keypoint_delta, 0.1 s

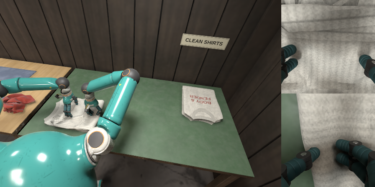R -284 820 640, 0 100 0, -99 0 11, 23, tips 0 -21 145, 12 19 147, -12 20 146. L -430 799 654, -1 100 0, 12 0 99, 94, tips 0 56 146, 12 -55 146, -12 -55 147. Base. Camera 1652, 3 69 72, 100 -5 0

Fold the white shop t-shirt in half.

R500504500504500499496500501t500500500i500500500m500500500 L500500500500500504499499495t500500500i500500500m500499500 B500500500
